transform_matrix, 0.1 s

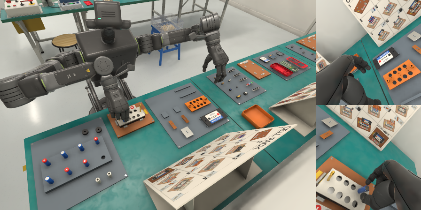R 522 -95 58, 1 0 -100, 100 0 1, 11, tips 15 29 124, 15 65 126, 6 43 68, -10 41 61, -22 40 55. L 553 338 148, 0 0 -100, -100 0 0, 73, tips 15 -3 124, 24 -91 125, 6 -91 125, -10 -41 66, -21 -39 60. Base. Camera 960 -217 639, -55 37 -75, 50 86 5
right matrix: 0.000 1.000 0.010 0.522 1.000 0.000 -0.001 -0.095 -0.001 0.010 -1.000 0.058; gripper: 0.011; thumb: 0.015 0.029 0.124; index: 0.015 0.065 0.126; middle: 0.006 0.043 0.068; ring: -0.010 0.041 0.061; little: -0.022 0.040 0.055
left matrix: 0.000 -1.000 0.003 0.553 -1.000 0.000 -0.001 0.338 0.001 -0.003 -1.000 0.148; gripper: 0.073; thumb: 0.015 -0.003 0.124; index: 0.024 -0.091 0.125; middle: 0.006 -0.091 0.125; ring: -0.010 -0.041 0.066; little: -0.021 -0.039 0.060
base: 0.000 0.000 0.000

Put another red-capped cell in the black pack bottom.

right matrix: 0.000 1.000 0.010 0.523 1.000 0.000 -0.001 -0.095 -0.001 0.010 -1.000 0.067; thumb: 0.015 0.028 0.124; middle: 0.006 0.044 0.072; ring: -0.010 0.041 0.064; little: -0.021 0.040 0.057
left gripper: 0.074; thumb: 0.015 -0.002 0.124; ring: -0.010 -0.041 0.065
